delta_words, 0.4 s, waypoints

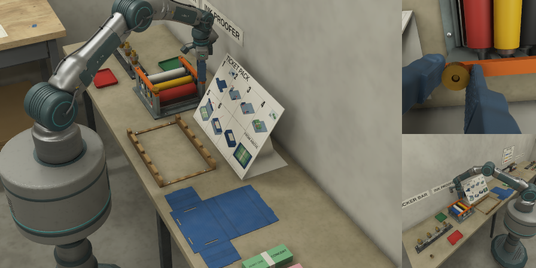R -9 1196 1931, -1 100 0, -8 0 100, 29. Base. Camera 1324, 0 61 79, 100 1 0

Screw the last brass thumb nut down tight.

R right 1 cw 6 close 9 B500500500
